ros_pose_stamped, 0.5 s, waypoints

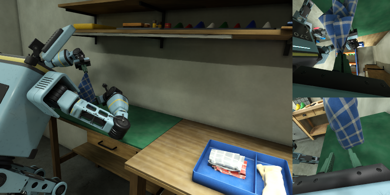R 445 -128 103, -1 87 -50, 100 1 0, 44. L 478 -10 313, -39 -76 -52, 79 -57 23, 3. Base. Camera -477 -1053 513, 84 47 -27, 50 -86 5
right_pose: {position: {x: 0.4455, y: -0.1278, z: 0.1029}, orientation: {x: -0.612, y: -0.614, z: -0.351, w: 0.355}}
right_gripper: {position: 0.0436}
left_pose: {position: {x: 0.4784, y: -0.0105, z: 0.3133}, orientation: {x: 0.800, y: 0.349, z: -0.379, w: 0.307}}
left_gripper: {position: 0.0027}
base: {forward: 0.0000, left: 0.0000, turn_left: 0.000}

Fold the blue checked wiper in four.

right_pose: {position: {x: 0.4455, y: -0.1273, z: 0.1027}, orientation: {x: -0.612, y: -0.614, z: -0.351, w: 0.355}}
left_pose: {position: {x: 0.4958, y: 0.0200, z: 0.2723}, orientation: {x: 0.814, y: 0.322, z: -0.378, w: 0.302}}
left_gripper: {position: 0.0000}
base: {forward: 0.0000, left: 0.0002, turn_left: 0.001}
